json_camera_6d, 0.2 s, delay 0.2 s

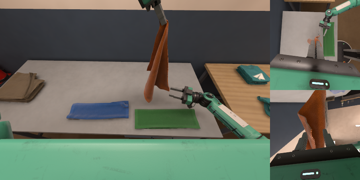R 244 12 674, -94 -24 26, -34 77 -54, 46. L 109 -270 392, 57 48 67, -14 86 -49, 3. Base. Head 0 54. Camera 1539, 0 -58 -81
{"right": {"position": [0.244, 0.012, 0.674], "rotation": [0.067, 0.598, 0.799, -0.344, 0.765, -0.544], "gripper": 0.046}, "left": {"position": [0.109, -0.270, 0.392], "rotation": [0.810, -0.183, -0.558, -0.144, 0.860, -0.490], "gripper": 0.003}, "base": [0.000, 0.000, 0.000], "head": [0.000, 0.948]}

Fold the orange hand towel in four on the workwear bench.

{"right": {"position": [0.218, 0.002, 0.683], "rotation": [0.059, 0.599, 0.799, -0.344, 0.763, -0.547], "gripper": 0.046}, "left": {"position": [0.109, -0.270, 0.392], "rotation": [0.810, -0.185, -0.557, -0.142, 0.859, -0.492], "gripper": 0.000}, "base": [0.000, 0.000, 0.000], "head": [0.000, 0.948]}
